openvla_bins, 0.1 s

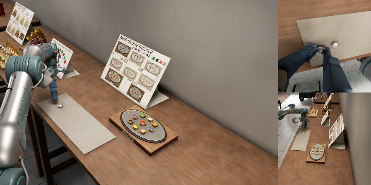R -440 26 1281, -1 92 39, 31 37 -87, 24. Base. Camera 785, 7 -84 -54

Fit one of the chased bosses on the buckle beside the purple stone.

148 126 122 127 126 128 33 128 128 128
